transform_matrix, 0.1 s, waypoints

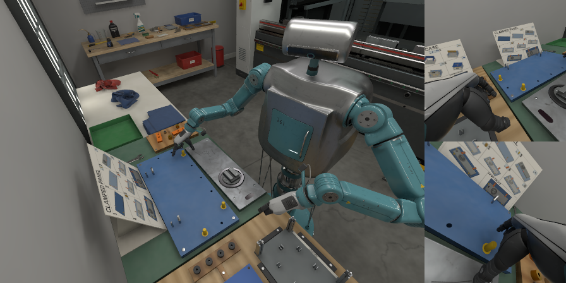R 440 -420 25, 3 -1 -100, 96 -27 3, 72, tips 15 -13 123, 15 106 124, 6 44 74. L 408 151 136, -10 -49 -87, -98 19 1, 36, tips 15 -12 124, 15 -82 125, 6 -44 74. Base. Camera 803 399 828, -43 -63 -65, -79 61 -7
right matrix: 0.271 0.962 0.030 0.440 0.963 -0.271 -0.012 -0.420 -0.003 0.033 -0.999 0.025; gripper: 0.072; thumb: 0.015 -0.013 0.123; index: 0.015 0.106 0.124; middle: 0.006 0.044 0.074
left matrix: -0.163 -0.981 -0.101 0.408 -0.850 0.191 -0.490 0.151 0.501 0.006 -0.866 0.136; gripper: 0.036; thumb: 0.015 -0.012 0.124; index: 0.015 -0.082 0.125; middle: 0.006 -0.044 0.074
base: 0.000 0.000 0.000

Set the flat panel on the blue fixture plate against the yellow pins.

right matrix: 0.271 0.962 0.032 0.440 0.962 -0.271 -0.012 -0.421 -0.003 0.034 -0.999 0.033; thumb: 0.015 -0.011 0.123; index: 0.015 0.106 0.123
left matrix: -0.158 -0.984 -0.086 0.405 -0.848 0.180 -0.498 0.145 0.505 -0.005 -0.863 0.132; index: 0.016 -0.083 0.125; middle: 0.006 -0.044 0.075
base: 0.000 0.000 -0.001
